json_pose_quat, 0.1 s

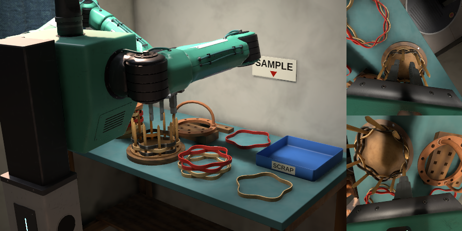R 564 24 159, 1 -1 -100, 98 19 0, 0. L 425 0 179, 0 0 -100, -57 82 0, 24. Base. Camera -890 -1016 746, 77 55 -32, 57 -82 -4
{"right": {"position": [0.564, 0.024, 0.159], "rotation": [0.005, 0.636, 0.772, -0.001], "gripper": 0.000}, "left": {"position": [0.425, 0.000, 0.179], "rotation": [0.001, 0.298, -0.955, 0.001], "gripper": 0.024}, "base": [0.000, 0.000, 0.000]}

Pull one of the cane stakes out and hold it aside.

{"right": {"position": [0.563, 0.023, 0.149], "rotation": [0.004, 0.636, 0.771, -0.003]}, "left": {"position": [0.427, 0.000, 0.176], "rotation": [0.002, 0.300, -0.954, 0.000]}}
